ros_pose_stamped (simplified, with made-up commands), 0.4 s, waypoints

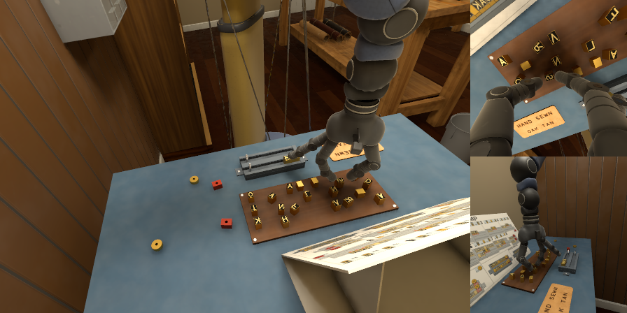R 389 -696 53, 0 0 -100, -100 -4 0, 73, tips 0 -22 176, 15 21 178, -15 125 157. Base. Camera 353 -1179 528, -34 65 -68, 92 38 -10
pose: {position: {x: 0.3886, y: -0.6960, z: 0.0529}, orientation: {x: 0.722, y: -0.692, z: -0.001, w: 0.000}}
gripper: {position: 0.0729}
thumb: {thumb_x: 0.0000, thumb_y: -0.0224, thumb_z: 0.1763}
index: {index_x: 0.0152, index_y: 0.0208, index_z: 0.1780}
middle: {middle_x: -0.0152, middle_y: 0.1253, middle_z: 0.1565}
base: {forward: 0.0000, left: 0.0000, turn_left: 0.000}

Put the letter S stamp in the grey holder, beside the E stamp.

pose: {position: {x: 0.3882, y: -0.6961, z: 0.0390}, orientation: {x: 0.721, y: -0.693, z: -0.001, w: 0.000}}
gripper: {position: 0.0730}
thumb: {thumb_x: 0.0000, thumb_y: -0.0228, thumb_z: 0.1763}
index: {index_x: 0.0152, index_y: 0.0214, index_z: 0.1781}
middle: {middle_x: -0.0152, middle_y: 0.1266, middle_z: 0.1555}
